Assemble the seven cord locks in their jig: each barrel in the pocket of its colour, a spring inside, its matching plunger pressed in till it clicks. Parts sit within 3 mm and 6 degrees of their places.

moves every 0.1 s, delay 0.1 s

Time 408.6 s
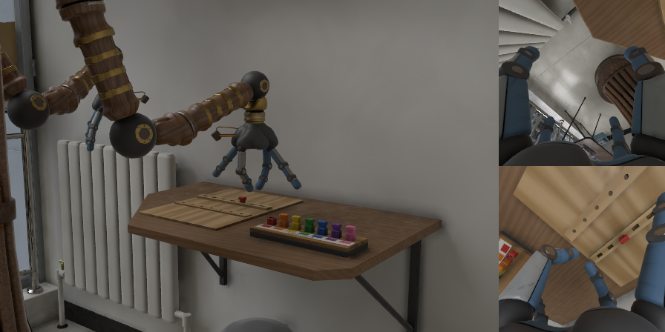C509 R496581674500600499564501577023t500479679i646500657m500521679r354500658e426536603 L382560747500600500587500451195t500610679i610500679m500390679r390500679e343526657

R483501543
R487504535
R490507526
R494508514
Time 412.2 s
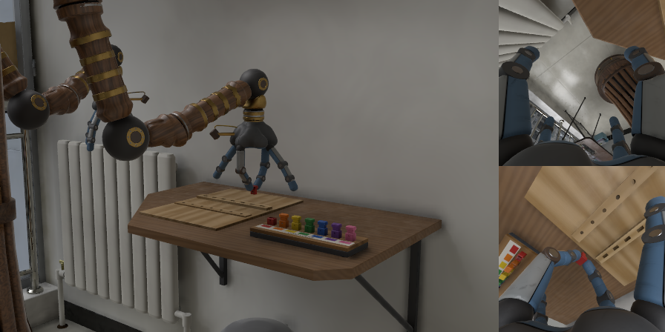C509 R498579660500600500563500577012t500484679i637500665m500516679r364500665e419539599 L382560747500600500587500451195t500610679i610500679m500390679r390500679e344526657

R513499449
R513499450
R512500453
R510502458499500501500
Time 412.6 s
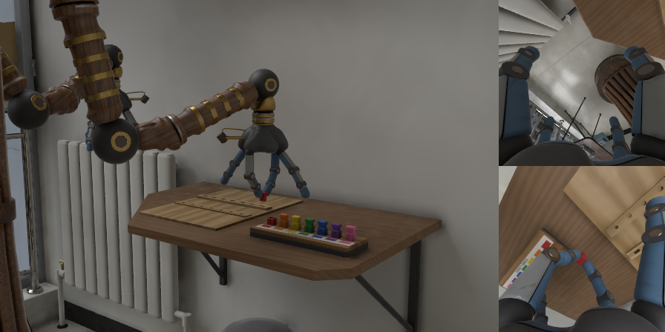C509 R504579638499600500564501577012t500484679i637500665m500516679r364500665e414540596 L382560747500600500587500451195t500610679i610500679m500390679r390500679e344526657

R508504466
R506506475
R503507486
R500506495
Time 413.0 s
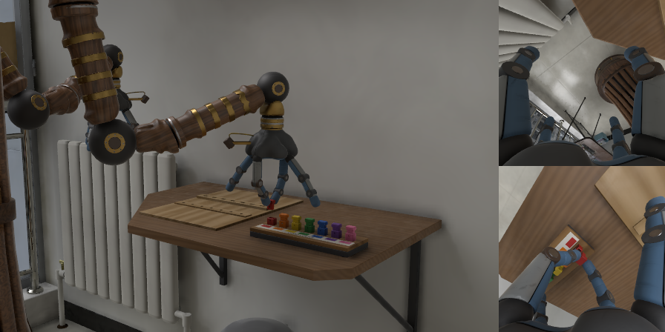C509 R508581623498600499564502577012t500484679i637500665m500516679r364500665e413540594 L382560747500600500587500451195t500610679i610500679m500390679r390500679e344526657

R499503499
hold
hold
hold
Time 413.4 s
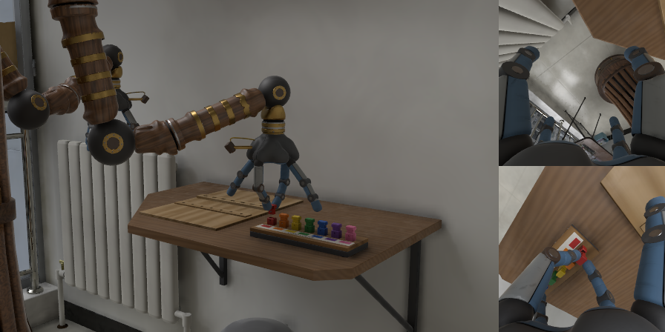C509 R508583622498600499564502577012t500484679i637500665m500516679r364500665e412540594 L382560747500600500587500451195t500610679i610500679m500390679r390500679e344526657

R498502500499500500500
R498504500
R499504500
R499503500
R499503500
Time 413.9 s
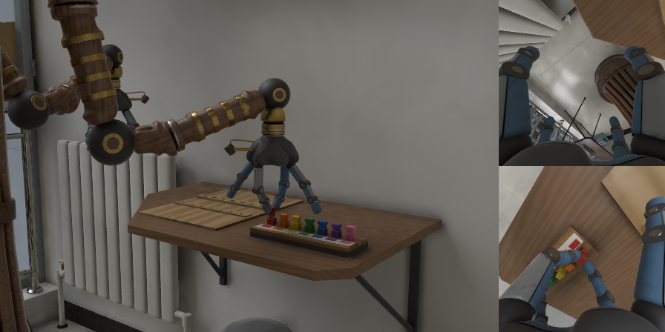C509 R508585622498600498564503577012t500484679i637500665m500516679r364500665e412540594 L382560747500600500587500451195t500610679i610500679m500390679r390500679e344526657

R499503500
R499502499
hold
hold
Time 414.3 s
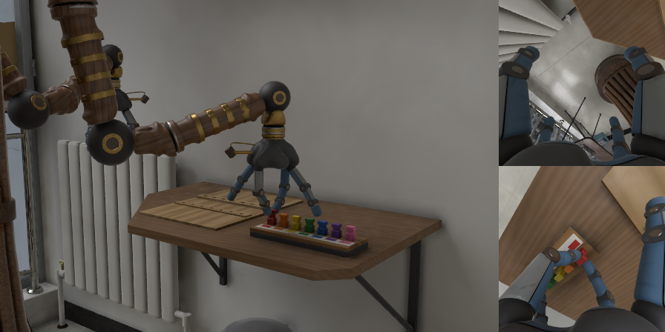C509 R508587622498600498564503577012t500484679i637500665m500516679r364500665e412540594 L382560747500600500587500451195t500610679i610500679m500390679r390500679e344526657

hold
R498501500t500501500m500498499
R498503500t500499500m500499500
Rm500501500
Rt500498500m500502500
